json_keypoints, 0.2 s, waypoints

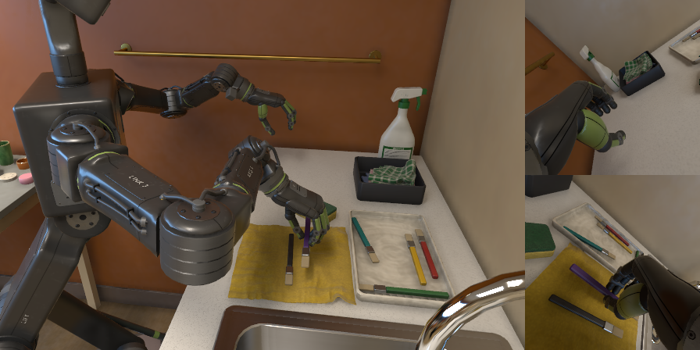R 456 -270 980, 7 -3 -100, 92 -38 8, 8, tips 16 37 123, 20 60 124, 5 60 125, -13 58 121, -27 58 109. L 543 139 1067, 33 -10 -94, -89 29 -35, 41, tips 15 -19 124, 21 -75 125, 4 -75 125, -13 -76 122, -28 -77 109. Base. Camera 156 -904 1483, 27 85 -46, 95 -30 0
{"right": {"points": [447.3, -266.3, 1099.6, 443.2, -264.2, 978.9, 469.2, -274.9, 981.1], "thumb": [15.7, 37.2, 122.9], "index": [20.3, 60.5, 124.4], "middle": [4.6, 60.3, 125.0], "ring": [-12.9, 57.8, 121.4], "little": [-27.0, 58.1, 109.4]}, "left": {"points": [503.2, 151.2, 1179.5, 516.2, 148.1, 1056.4, 570.3, 130.3, 1077.6], "thumb": [14.5, -19.1, 124.1], "index": [21.2, -75.0, 125.3], "middle": [3.7, -74.8, 125.2], "ring": [-12.6, -76.0, 121.9], "little": [-27.6, -77.4, 109.2]}, "base": [0.0, 0.0, 0.000]}

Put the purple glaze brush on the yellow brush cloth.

{"right": {"points": [422.8, -256.2, 1093.4, 423.6, -256.5, 973.0, 442.0, -264.1, 974.8], "thumb": [15.8, 43.6, 120.8], "index": [20.1, 55.8, 122.9], "middle": [4.6, 58.4, 124.4], "ring": [-13.0, 57.7, 121.3], "little": [-27.1, 58.0, 109.4]}, "left": {"points": [503.1, 151.3, 1179.4, 516.3, 148.2, 1056.3, 570.5, 130.4, 1077.6], "thumb": [14.7, -18.9, 124.1], "index": [21.2, -75.0, 125.2], "middle": [3.7, -74.9, 125.2], "ring": [-12.6, -76.0, 121.8], "little": [-27.6, -77.3, 109.2]}, "base": [-0.2, 0.0, 0.000]}
